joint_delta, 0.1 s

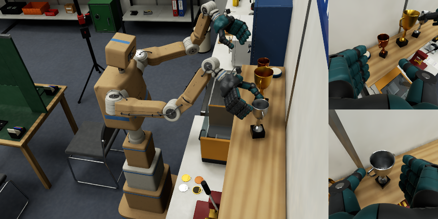R joints 87 20 63 -12 -96 118, 805 -282 774, 77 -40 -49, -47 -88 -1, 101, tips 0 -65 181, 43 62 183, 14 62 183, -14 62 183, -43 62 183. L joints 79 44 80 -115 97 -92, 691 212 813, 70 -51 -50, -59 -81 0, 88, tips 0 58 180, 43 -56 184, 14 -56 184, -14 -56 184, -43 -56 184. Torso joints 732. Camera 821 -1448 1794, -27 70 -66, 96 26 -12

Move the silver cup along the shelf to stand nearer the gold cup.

R497487580485420487503t500498500i500501500m500501500r500501500l500501500 L500500500499500500501t500501500i500499500m500499500r500499500l500499500
